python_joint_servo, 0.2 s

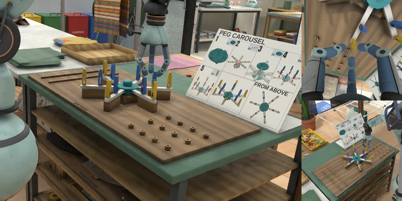R joints 1 21 102 1 49 4, 478 -8 997, 1 1 -100, 99 -10 1, 31, tips 0 -23 147, 21 12 147, -21 12 147. Torso joints 285. Base. Camera -295 -907 1302, 62 71 -32, 77 -63 8
arm.servo_j([0.020, 0.367, 1.782, 0.012, 0.859, 0.075])
arm.gripper.move(0.031)
arm.move_thumb(0.000, -0.023, 0.147)
arm.move_index(0.021, 0.012, 0.147)
arm.move_middle(-0.021, 0.012, 0.147)
torso.move(0.285)
base.move(0.000, 0.000, 0.000)

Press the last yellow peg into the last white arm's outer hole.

arm.servo_j([0.029, 0.434, 1.774, 0.007, 0.795, 0.004])
arm.move_thumb(0.000, -0.023, 0.146)
arm.move_index(0.021, 0.012, 0.146)
